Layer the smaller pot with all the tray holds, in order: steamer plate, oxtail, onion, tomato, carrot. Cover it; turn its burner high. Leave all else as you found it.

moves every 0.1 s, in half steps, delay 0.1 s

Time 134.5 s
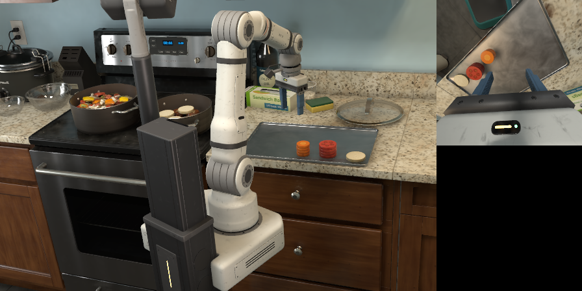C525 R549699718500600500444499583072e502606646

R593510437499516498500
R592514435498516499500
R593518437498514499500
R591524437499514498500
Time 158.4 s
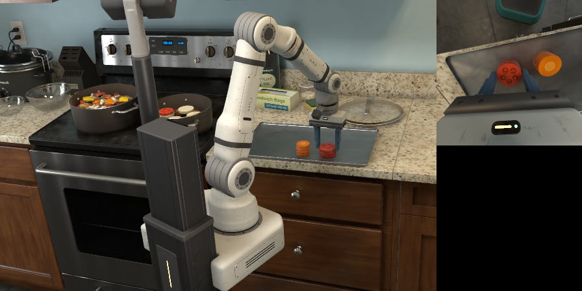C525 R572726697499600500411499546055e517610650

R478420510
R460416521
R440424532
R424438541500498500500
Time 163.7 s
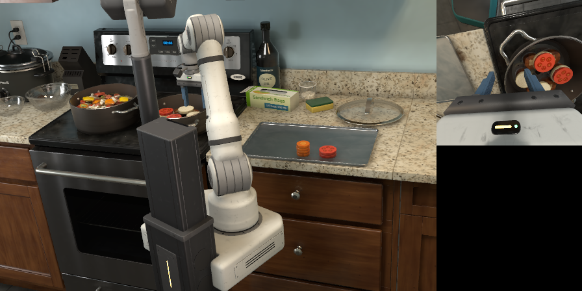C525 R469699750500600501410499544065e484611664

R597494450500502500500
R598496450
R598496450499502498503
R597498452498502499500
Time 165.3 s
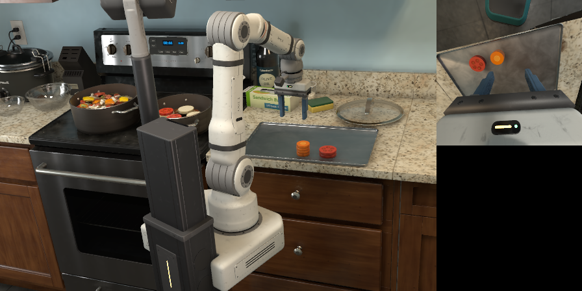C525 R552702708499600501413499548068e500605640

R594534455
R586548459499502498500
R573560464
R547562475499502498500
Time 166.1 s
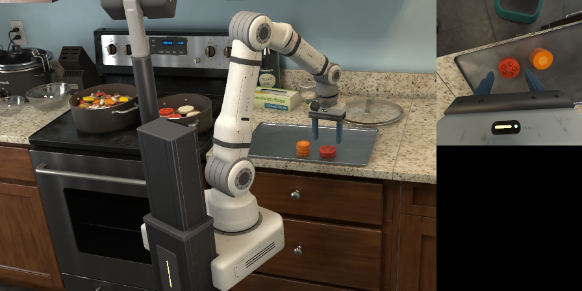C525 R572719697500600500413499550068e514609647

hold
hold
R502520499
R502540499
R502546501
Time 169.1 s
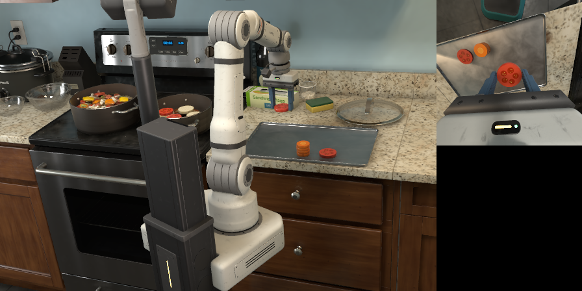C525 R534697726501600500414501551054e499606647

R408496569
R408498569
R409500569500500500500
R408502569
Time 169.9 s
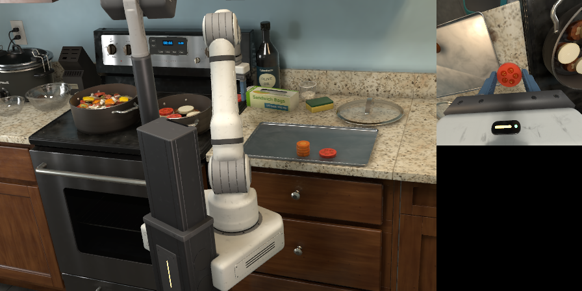C525 R495696756501600500414501551054e492612667

R409504569
R410506569
R410506567501502502500
R410506567
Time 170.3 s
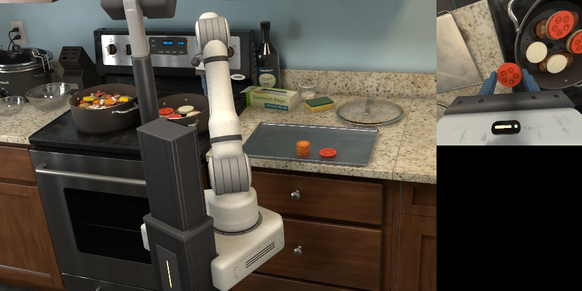C525 R478697768501600500414501551054e487617677

R409508569
R410514569
R415518563
R433522551
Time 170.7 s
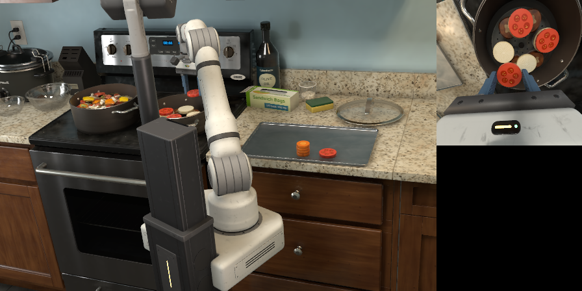C525 R459699783500600500414501552054e478627691

R453522535
R477514516
hold
R500500500
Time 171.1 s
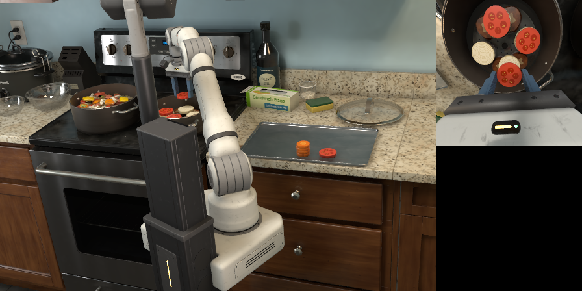C525 R450702789500600500414500552054e473636699

hold
R500504500
R502516499
R502532499
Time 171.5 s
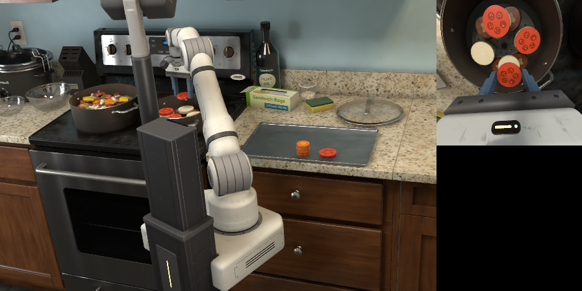C525 R450703789500600500414500552054e473636699

R500542500
R500542500
R499536498
R499526498500500500511
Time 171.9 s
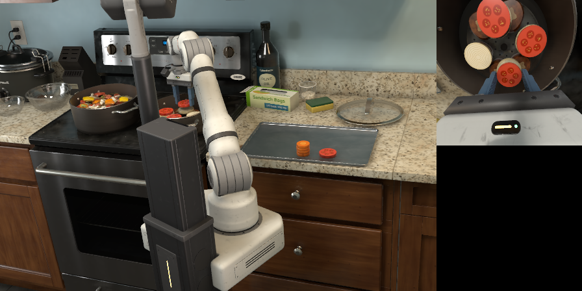C525 R450713789500600500414500552054e472638701

R500512500
hold
hold
R500500500
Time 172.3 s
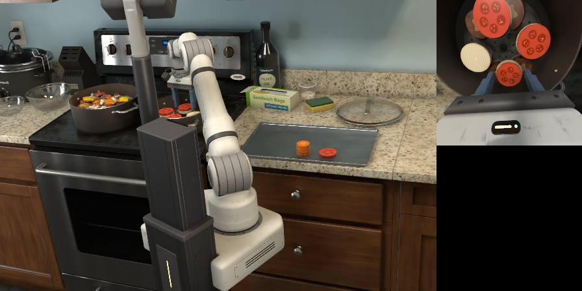C525 R450714789500600500414500552065e472638701

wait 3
R501470498
R509442494
R536436472
R565452450
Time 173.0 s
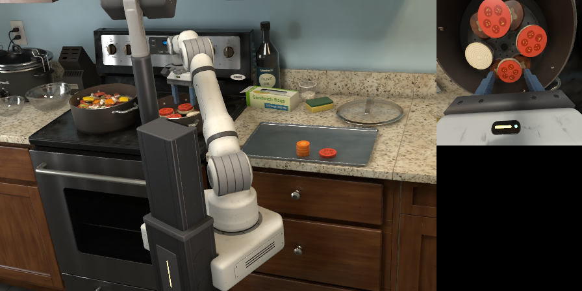C525 R451708789500600500414500552065e473636699

R583464437
R588476434
R588486434
R590490433499502498500
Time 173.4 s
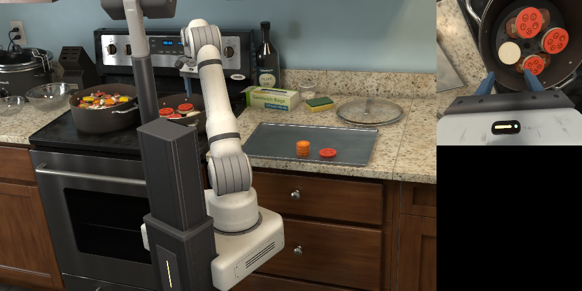C525 R469700775500600500414500552065e483621683

R590490431
R588492432
R588496434
R590498433
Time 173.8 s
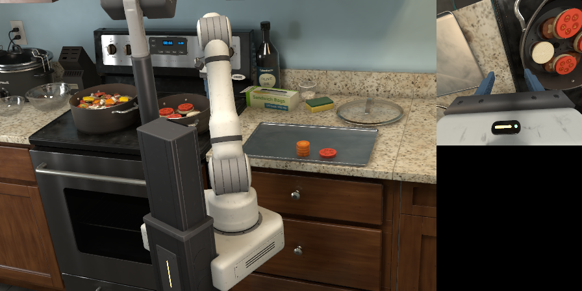C525 R488699760500600500415500552065e491613670

R590496433
R590496431
R590498433
R590500433500500500503
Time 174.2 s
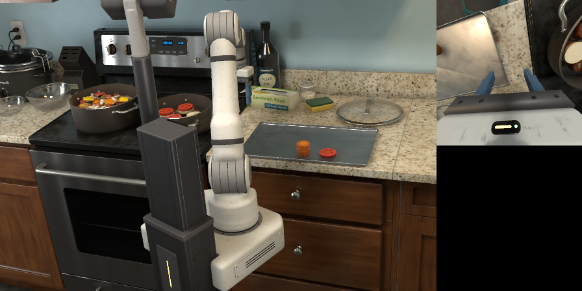C525 R508698746500600500415500552065e496609658

R590500433
R590500433
R588502434
R588504434498502499500
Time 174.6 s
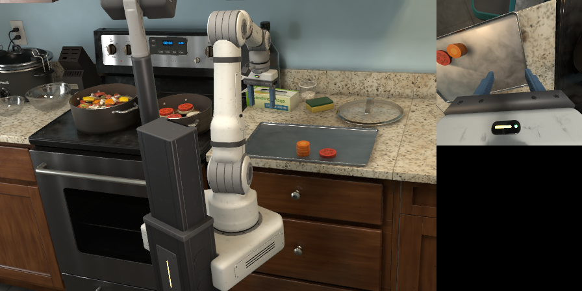C525 R527699732500600501415499552068e499606649

R590506433
R590508433
R590514433500500500500
R591518435
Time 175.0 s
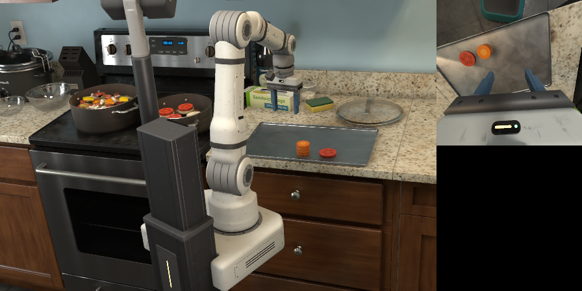C525 R546700717500600500415500553068e501606644

R589524436
R585532437
R580548442
R570560451
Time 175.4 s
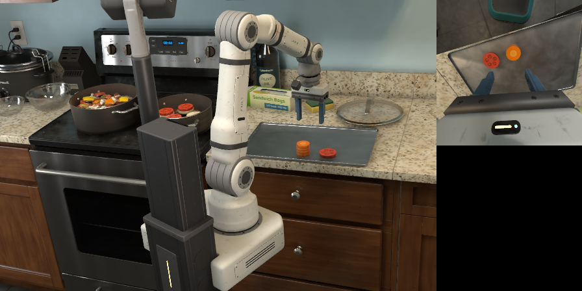C525 R564706703499600500415499553068e508607644

R545564468499502498500
R521556484
R507532496
R502512499
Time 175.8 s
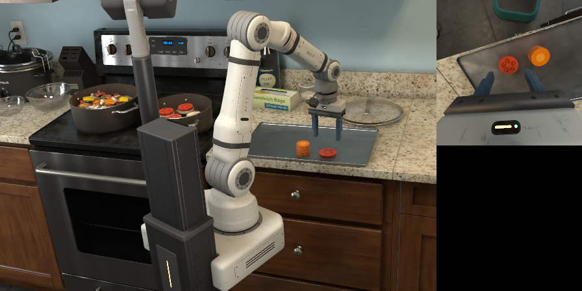C525 R572717697500600500416500554068e513608647

hold
hold
hold
R500524500
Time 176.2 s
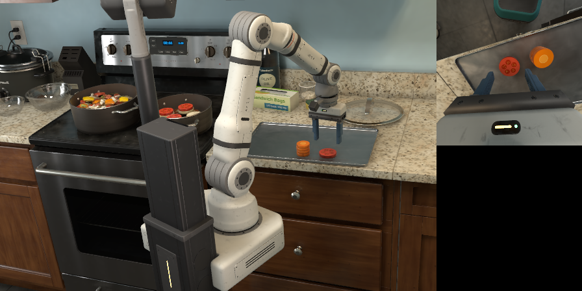C525 R572719697500600500416500554068e514608647

R498548499
R499558498
R499550498
R500528500500500500500
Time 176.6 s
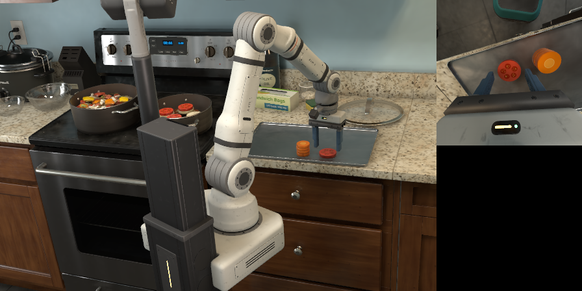C525 R572728697500600500416500554068e518611651

hold
hold
R498498499500500500486
R500500500
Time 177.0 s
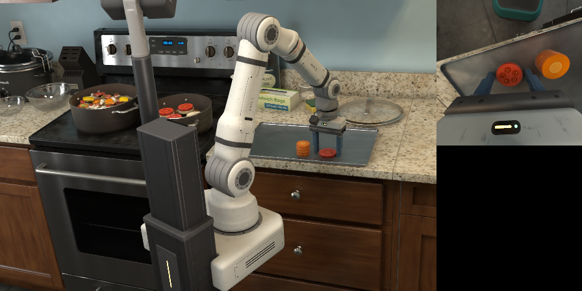C525 R572731697500600500416500554068e519611652

R500500500
hold
hold
hold
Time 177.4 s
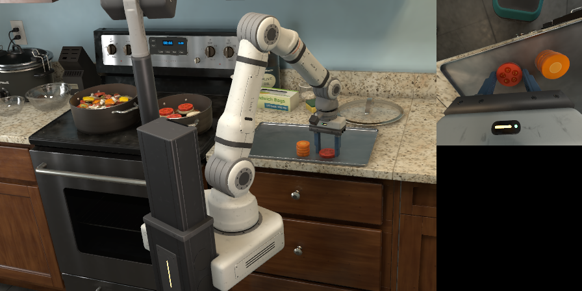C525 R572731697500600500416500554056e519611652

hold
R500500500
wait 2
R500472500
R497440503
R484414510
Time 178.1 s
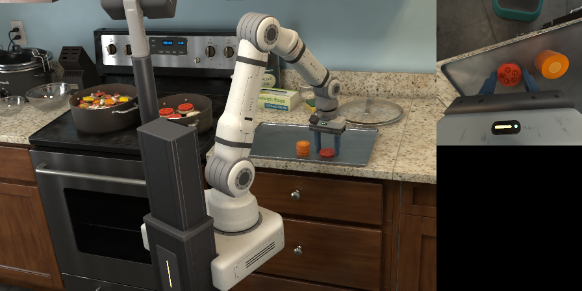C525 R572729697500600500416500554055e518611651

R470406520
R452412531
R438424541
R426440550
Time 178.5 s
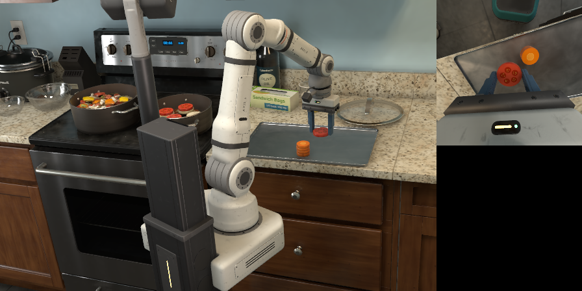C525 R564708702500600500416500554055e505606643

R418452557
R412466558
R410474559
R410482559
